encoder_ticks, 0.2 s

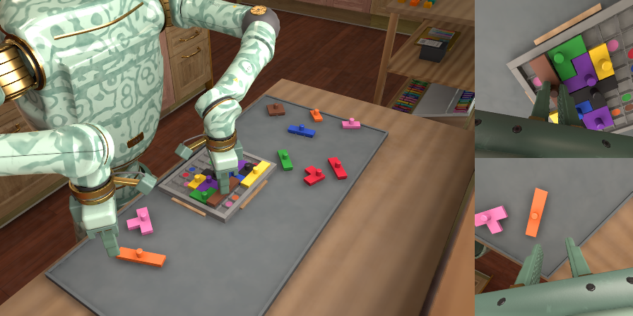R joints 120 66 -112 118 -116 99 -32, 445 -315 916, 0 0 -100, 78 -62 0, 34. L joints 103 5 -103 86 120 -93 -22, 481 -32 852, -1 0 -100, -77 64 1, 12. Torso joints 246. Base. Camera 929 -578 1491, -47 63 -62, 82 57 -3
3415,2800,776,3391,729,3173,1687,34,3216,2105,880,3024,3413,992,1801,12,246,0,0,2048

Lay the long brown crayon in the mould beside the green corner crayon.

3415,2800,776,3391,729,3173,1687,34,3210,2108,877,3027,3405,996,1803,9,246,0,0,2048
